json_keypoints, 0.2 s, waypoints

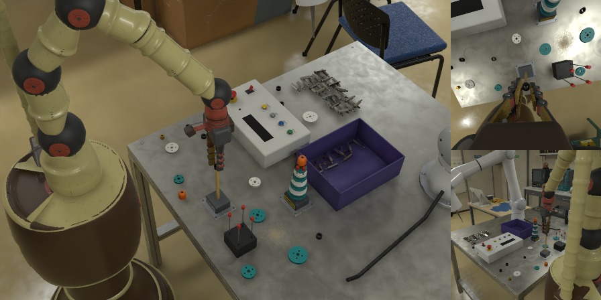R 438 -126 213, 0 0 -100, 0 -100 0, 18. Base. Camera 39 -1154 1498, 25 62 -74, 92 -39 -1
{"arm": {"points": [438.0, -126.7, 333.3, 437.8, -107.5, 213.3, 437.9, -145.1, 213.2]}, "base": [0.0, 0.0, 0.000]}

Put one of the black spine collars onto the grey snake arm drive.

{"arm": {"points": [459.1, -126.9, 269.3, 441.4, -110.2, 150.7, 441.6, -143.2, 150.6]}, "base": [0.3, 0.4, 0.000]}
